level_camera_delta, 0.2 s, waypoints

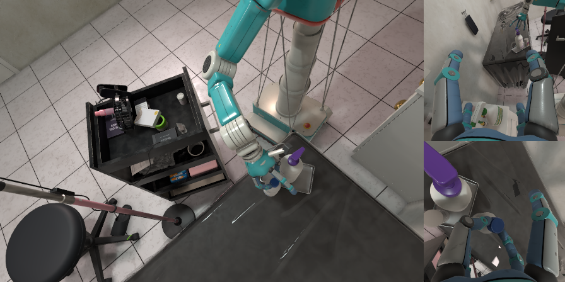R 61 698 155, 42 82 -40, -67 -2 -74, 20, tips 0 -16 122, 76 0 121, 0 18 122, -76 0 121. L 634 431 636, -43 41 -80, -90 -30 33, 126, tips 0 73 123, 73 0 123, 0 -73 123, -73 0 123. Camera 1677, -16 91 39, 98 18 0

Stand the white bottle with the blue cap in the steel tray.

R491502536501492501485t500516491i500500500m500477486r500500500 L500500500
